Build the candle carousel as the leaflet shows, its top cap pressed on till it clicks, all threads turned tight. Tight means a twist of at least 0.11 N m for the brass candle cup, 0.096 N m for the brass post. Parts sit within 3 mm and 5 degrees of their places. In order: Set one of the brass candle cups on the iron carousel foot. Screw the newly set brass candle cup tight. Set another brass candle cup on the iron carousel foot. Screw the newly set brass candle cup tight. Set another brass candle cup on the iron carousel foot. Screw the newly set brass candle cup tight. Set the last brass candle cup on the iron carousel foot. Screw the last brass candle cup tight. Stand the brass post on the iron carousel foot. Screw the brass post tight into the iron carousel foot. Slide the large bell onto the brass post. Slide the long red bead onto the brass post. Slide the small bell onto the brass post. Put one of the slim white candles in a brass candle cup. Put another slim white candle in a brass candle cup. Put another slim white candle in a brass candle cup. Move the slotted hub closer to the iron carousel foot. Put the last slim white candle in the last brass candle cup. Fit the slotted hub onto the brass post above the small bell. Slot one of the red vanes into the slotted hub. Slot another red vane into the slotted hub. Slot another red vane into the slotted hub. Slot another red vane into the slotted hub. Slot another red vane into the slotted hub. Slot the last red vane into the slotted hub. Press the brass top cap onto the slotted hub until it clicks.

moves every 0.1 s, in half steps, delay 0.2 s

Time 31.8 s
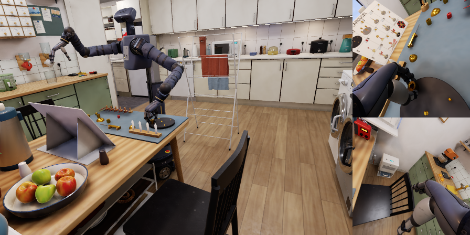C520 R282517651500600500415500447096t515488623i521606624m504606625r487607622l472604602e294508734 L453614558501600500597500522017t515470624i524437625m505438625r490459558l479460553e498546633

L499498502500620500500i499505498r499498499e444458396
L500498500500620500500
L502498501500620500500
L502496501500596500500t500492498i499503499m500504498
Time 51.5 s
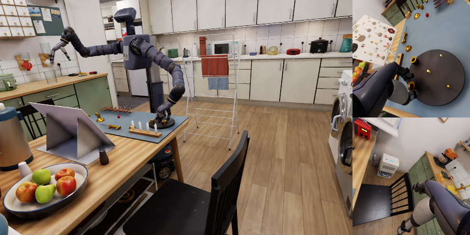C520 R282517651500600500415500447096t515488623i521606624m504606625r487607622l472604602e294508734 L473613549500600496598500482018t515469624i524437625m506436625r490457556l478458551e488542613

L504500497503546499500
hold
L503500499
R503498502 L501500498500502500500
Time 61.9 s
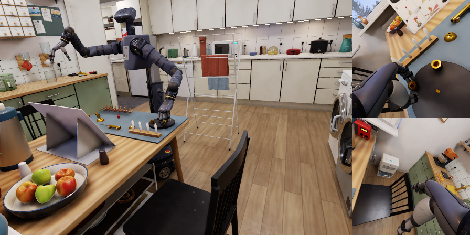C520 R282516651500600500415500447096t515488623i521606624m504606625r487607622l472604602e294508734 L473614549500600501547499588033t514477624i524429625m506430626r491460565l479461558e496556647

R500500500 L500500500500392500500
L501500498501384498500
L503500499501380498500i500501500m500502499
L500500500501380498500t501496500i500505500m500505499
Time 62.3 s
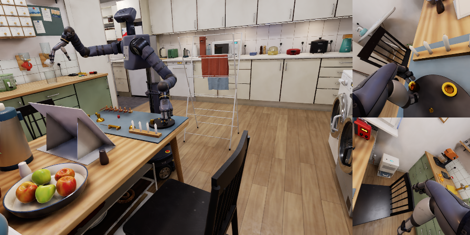C520 R282516651500600500415500447096t515488623i521606624m504606625r487607622l472604602e294508734 L473613549499600500477500597033t514477624i524429625m506430626r490460566l478461560e482570652

L499500502501382498500m500505500
L497500501501414498500i500505500m500504500
L498498499502460497500t500502500i500505500m500504500
Li500505500m500505500
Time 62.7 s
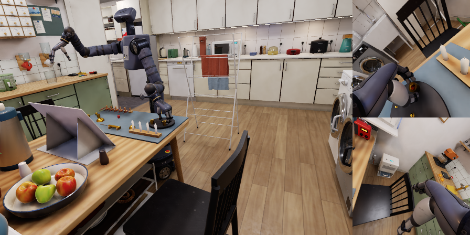C520 R282517651500600500415500447096t515488623i521606624m504606625r487607622l472604602e294508734 L474613549499600499411500546026t515475624i524433625m506434625r490460566l478461560e457580640

L502500501502502501500i500505500
L500502500502536501500i500505500m500504500
L500502500502582501500i500505500m500505500e572494560
R500500500 L499502502500612500500t500497500i499501500m500501500
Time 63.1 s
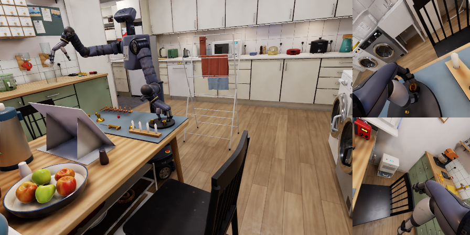C520 R282516651500600500415500447096t515488623i521606624m504606625r487607622l472604602e294508734 L474613548500600499405500530023t515477624i524439625m506439625r490460566l478461560e452580636

L498500503500620500500t501492499i499504498m500502498r500500498l501500499
R501500503 L496498503499618502500t501487497i498506497m500503497r500500497l501500497
L496498500499614502500t501487497i498509496m500505497
L497498501499608502500i498512496m500506498r500500497l501500497
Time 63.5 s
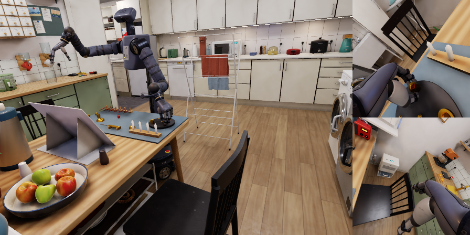C520 R282516651500600500415500447096t515488623i521606624m504606625r487607622l472604602e294508734 L474614548501600501447500585020t515475624i524438626m506441625r490460566l479461559e471576649

L496498503499600502500r500500497
L498498503501594503500r500500497l500500498
L498498503501594503500r500500497l500500498e537444454
L498498503501594503500l500500498
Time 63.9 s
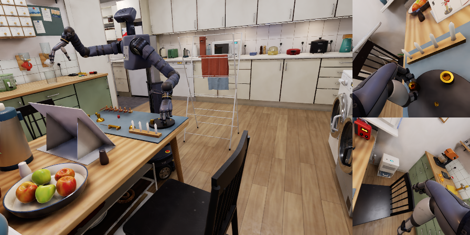C520 R282517651500600500415500447096t515488623i521606624m504606625r487607622l472604602e294508734 L473614548501600500523500597017t515472624i524438626m506441624r490460562l479461556e492560650

R500500500 L502498505502596501500r500499497l500499498
L502500505500604500500
L502500505500614500500
L503500506502618501500r499499499l500499499
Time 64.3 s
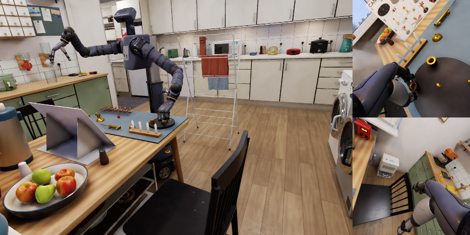C520 R282517651500600500415500447096t515488623i521606624m504606625r487607622l472604602e294508734 L473614548501600500579499561017t514472624i525438626m506441625r491460559l479460553e496551637

L503500506502618501500
L503500506503614499500
L506498506503604499500t502491498i498509497m500505498r500499499l500499499
L510496503503564499500t501496499i499503499m500502499l500500499
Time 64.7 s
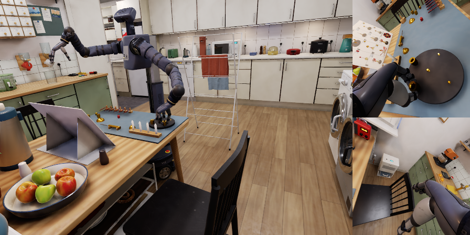C520 R282517651500600500415500447096t515488623i521606624m504606625r487607622l472604602e294508734 L472614548500600499598500482017t514472624i525439626m506442624r490459557l478459552e487544614

R502498501 L510496503501516498500t500501500i500499500m500499500r500501500l500501500
L507500504501460498500t500502500i500498500m500498500r500501501l500501501
L507500504501418498500t500504500i500498500m500498500
L505500503500392500500t500504500i500497499m500497499
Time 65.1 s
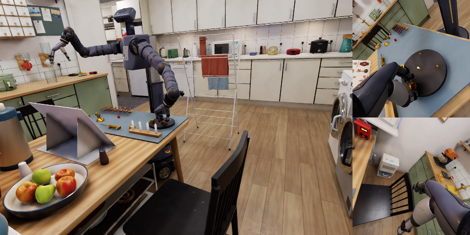C520 R281517650500600500415500447096t515488623i521606624m504606625r487607622l472604602e294508734 L472614548500600499580500440019t514472624i524436626m506440625r490458556l478459551e477540602

R500500504 L502498501500384500500t501504500i500493499m500492499r500500502l500500502
L500498500500382500500t501501500i499494499m500493499r500501506l501500503
R497500501 L501498498499382502500t501500501i499497500m500494500l501501503e543528616
L502496501497390501500m500499501l501502503e525528603
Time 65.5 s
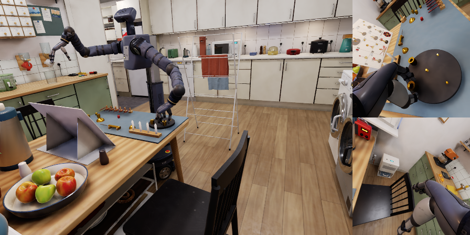C520 R282516651500600500415500447096t515488623i521606624m504606625r487607622l472604602e294508734 L473614549501600500600499505029t514476624i525433625m506433625r490459558l478459553e491546621

L502496501497400501500r500500502l501502503e502538588
L498498499497404501500r500500502
L498500499497406501500r500500502l500500502e481542556
L498498499497408501500
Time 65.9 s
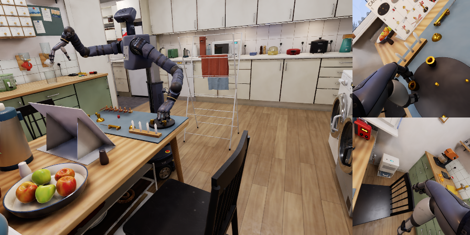C520 R282516651500600500415500447096t515488623i521606624m504606625r487607622l472604602e294508734 L474614549501600501567499575033t515477624i524429625m506429625r490460563l479461557e497553642

L498498499500404500500r500500501e434572528
L501500498500396500500l500500501
L501500498501388498500
R501500498 L500500500501382498500
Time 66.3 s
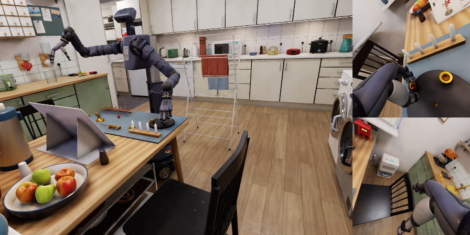C520 R282516651500600500415500447096t515488623i521606624m504606625r487607622l472604602e294508734 L473613549499600500504500600032t515477625i524430625m506429625r490460565l479461559e489564651

L500500500501380498500t500495500i500505500m500505500
L500502500501380498500
R500500500 L500500500501398498500t500495500i500505500m500505500
L498498499502442497500t501500500i500505500m500505500
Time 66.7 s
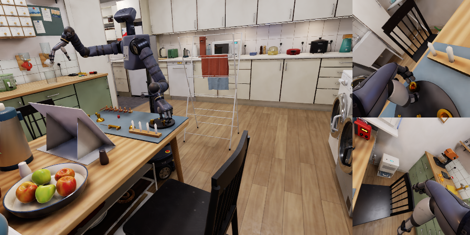C520 R282516651500600500415500447096t515488623i521606624m504606625r487607622l472604602e294508734 L474614548499600499421500562028t515475625i524432625m506432625r490460566l478461559e459580642

Li500505500m500505500
L502500501503498499500i500505500m500505500
Li500505500m500505500
L499500502502518501500i500500499m500505500e522498514
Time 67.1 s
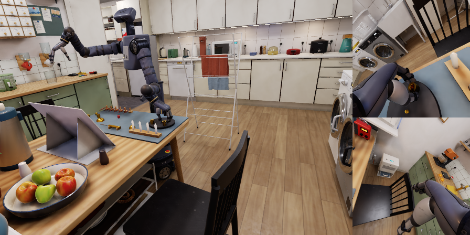C520 R281517651500600500415500447096t515488623i521606624m504606625r487607622l472604602e294508734 L473613548500600499404501529022t515475625i524437625m506437625r490460566l478461559e452580636

L497502501502564501500i500499500m500503500
L499502502500604500500t500492498i499504499m500502498
L499500502499618502500t500487497i499507498m500504497r500499498l501499498e611470573
R501500503 L497500501499618502500t501483496i499510497m500506497r500500497
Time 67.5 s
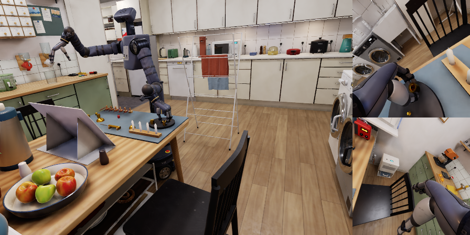C520 R282517651500600500415500447096t515488623i521606624m504606625r487607622l472604602e294508734 L474614548500600501412500548021t515475625i524438625m506441626r490460566l478461559e458579640

L498498499499614502500t500485496m500507497r500500497l501499497
L499498502499610502500m500508497r500500497
L499498502499600502500t501487497r500500497l500500498
L499498502499592502500i497510497r500500497l500500498
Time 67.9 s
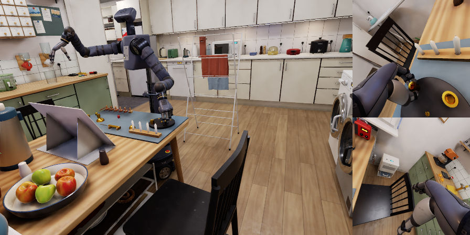C520 R282516651500600500415500447096t515488623i521606624m504606625r487607622l472604602e294508734 L473614548500600500479500598017t515472624i525439626m506440625r490460563l479460557e481570651

L499500502502590501500e543440460
R498500499 L503500504502588501500r500499497l500499498
L503500504502588501500
L503500504500596500500i498511496r500499498l500499498
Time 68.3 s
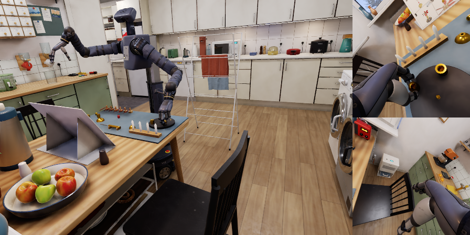C520 R282517651500600500415500447096t515488623i521606624m504606625r487607622l472604602e294508734 L473614548501600500554499584018t515472624i524439626m506440626r490460560l479460554e497552643

L503500504502608501500
L503500504502616501500r499499498l500499498
L503502504502620501500
L504500505503616499500
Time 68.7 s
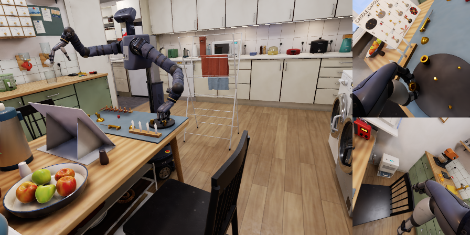C520 R281517651500600500415500447096t515488623i521606624m504606625r487607622l472604602e294508734 L473614548501600499593500537017t515472624i524438626m506440626r490459558l479459552e495549630

L505500503501610498500r500498499
L508498502501590498500t501492498i499506498m500505498r500499500
Lt500499500i500501500m500501500r500501500
L506498501504494497500t500501500i500499500m500499500
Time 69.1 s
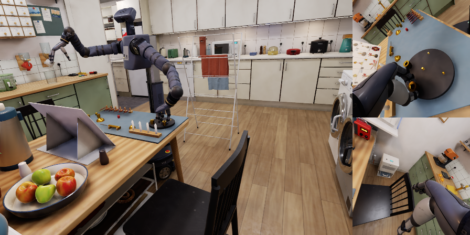C520 R281517651500600500415500447096t515488623i521606624m504606625r487607622l472604602e294508734 L472614548499600499589500455017t515472625i524439625m506441625r490458556l478458551e482541607

L506500501503444499500t500503500i500498500m500498500
L503502502501410498500t500504500i499497500m500497500
L503500502501390498500t500506500i499494499m500493499r500500502l500501501
R501498503 L502498501500382500500t500503500i499494500m500492499r500501504
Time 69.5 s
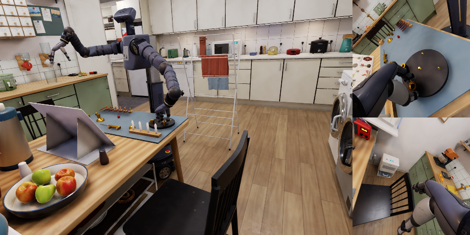C520 R281517651500600500415500447096t515488623i521606624m504606625r487607622l472604602e294508734 L473614548500600500588500453021t515473625i524436626m506438626r490459556l478458551e481541606

L502496501499382502500t500501500i500496500m500493499r500499505l501502505e552532620
L502496501499384502500m500498500r500501506l501501504
L500496500499390502500l501502504e514536599
L498498499499398502500r500501503l501501503e479562587
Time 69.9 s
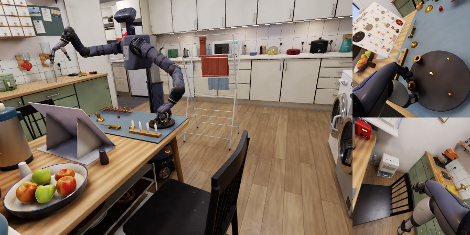C520 R282516651500600500415500447096t515488623i521606624m504606625r487607622l472604602e294508734 L473614549501600500595499532034t515478625i523430626m506429625r490459560l478460553e495548629

R498502499 L499498497498402499500r500500502e464566569
R498502499 L501500498498402499500r500500502l500500502
L501500498498402499500e443562537
L498500499500396500500l500500501
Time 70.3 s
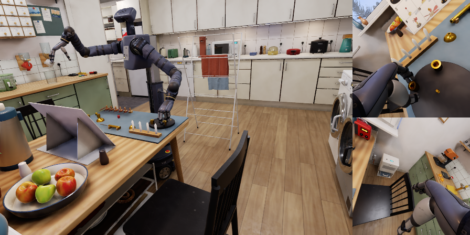C520 R282516651500600500415500447096t515488623i521606624m504606625r487607622l472604602e294508734 L473614549500600501547499588033t515477625i524430626m506429625r490460565l479461558e493558647

L498498499500390500500
L501498498499384497500
R499500497 L503500499501380498500t500497500i500504500m500503500
L501500498501378498500t500494500i500506500m500505500
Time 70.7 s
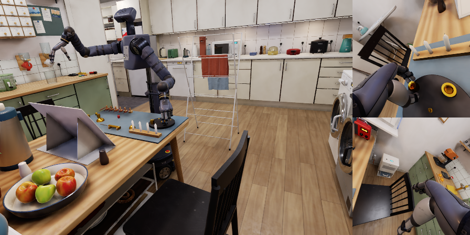C520 R282516651500600500415500447096t515488623i521606624m504606625r487607622l472604602e294508734 L473614549499600500476500597033t515477625i524430626m506429625r490460566l479461559e478572652

L500500500501380498500i500507500m500505500
L500498500501416498500t500495500i500507500m500506500
L500498500501464498500t500500499i500507500m500505500
Li500502500m500506500
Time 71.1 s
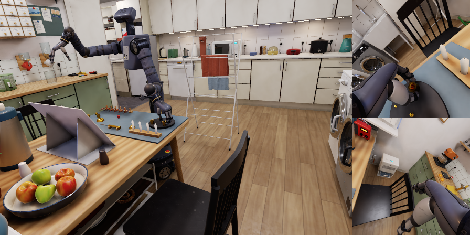C520 R282516651500600500415500447096t515488623i521606624m504606625r487607622l472604602e294508734 L473614549499600500411499545024t515474625i524435626m506434626r490460566l479461559e453581640

L502498501501502498500i500501499m500506500
L500500500501538498500t501499500m500506500e536502529
L500500500500586500500t501494499i499506498m500501498
L499500502500614500500t501489498i499508498m500502497r500500498l500499498
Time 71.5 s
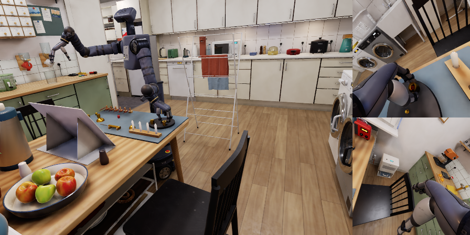C520 R282516651500600500415500447096t515488623i521606624m504606625r487607622l472604602e294508734 L474614549500600500405500531021t514475624i524438626m506440626r490460566l479461559e449580636

R503498504 L497500501499620502500t500488497i499508498m500503497r500500497l501500497e615464564
R501500503 L497500501499616502500t499488497i498509498m500505498r500500497l501499497
L499498502499612502500t500488497i498510497m500506498r500500497l501499498
L499498502499606502500t500488497i498511497r500500497l500500498
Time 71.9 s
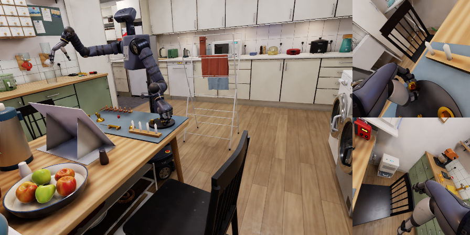C520 R282516651500600500415500447096t515488623i521606624m504606625r487607622l472604602e294508734 L473614548501600500450500586018t516472624i524439626m506440625r490460564l479461557e469577649

L501500503501600503500r500500497l500500498e589420481
R500500500 L503500504502596501500r500500497l500500498
L503500504500596500500t501488497r500499497l500499498e534450450
L503500502499596502500
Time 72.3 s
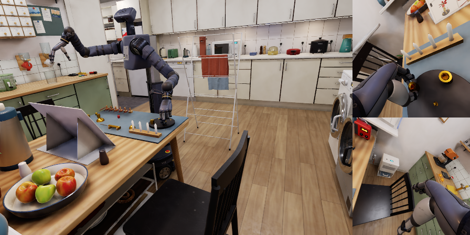C520 R282517651500600500415500447096t515488623i521606624m504606625r487607622l472604602e294508734 L473614548501600500525500597017t515472624i525439626m506440625r490460561l479461554e491562650

L503500502501602503500
L503500502502612501500r500499498l500499499
L503500502503620499500
L503502502503622499500
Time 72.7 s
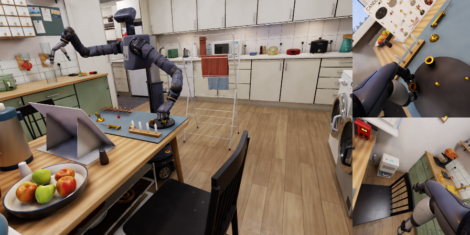C520 R281517651500600500415500447096t515488623i521606624m504606625r487607622l472604602e294508734 L473614548500600499583500556017t515472624i525439626m506440625r490459558l479460552e495553637

L503500502503618499500r499498499l500499499
L504500505503614499500
L507498504503590499500t495488497i498512496
L510496503503548499500t493488497m500503499
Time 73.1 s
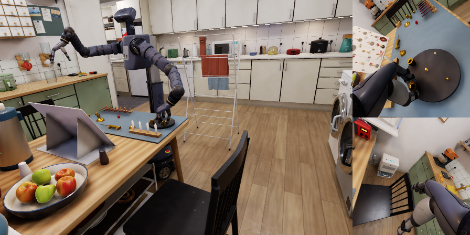C520 R282517651500600500415500447096t515488623i521606624m504606625r487607622l472604602e294508734 L472614548500600499596500473017t519472624i525439626m506441625r490458556l478458551e485544612

hold
R505496503
hold
L502498501500500500500
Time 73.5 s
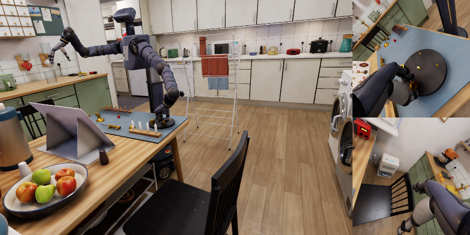C520 R281517650500600500415500447096t515488623i521606624m504606625r487607622l472604602e294508734 L472614548499600499578500437016t516471624i525437627m506443624r490457556l478458551e475540601

hold
hold
Lm501500500
L502500501500500500500
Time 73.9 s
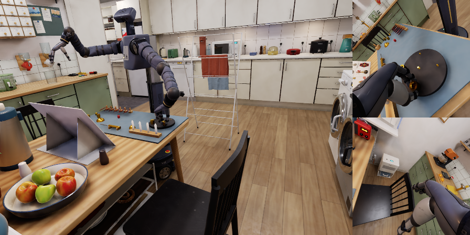C520 R282517650500600500415500447096t515488623i521606624m504606625r487607622l472604602e294508734 L472614548498600499578501438016t515471624i525437627m506443624r490457556l478458551e475540601

hold
hold
Lt497489497i497515495
L500500500500500500500
hold
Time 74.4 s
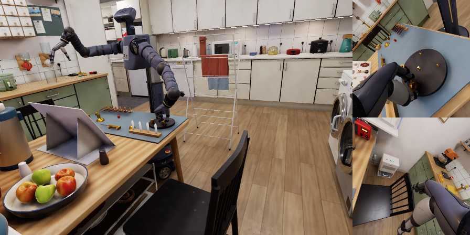C520 R282517651500600500415500447096t515488623i521606624m504606625r487607622l472604602e294508734 L472614548498600499578501438016t515471624i525437627m506443625r490457556l478458551e476540601

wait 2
L505498503501498498500t497491497i497512496
L508498507502498497500t499496499i499505499
L508498507502498497500t500501500i500499500
L508494507t501502500i501498500m500498500
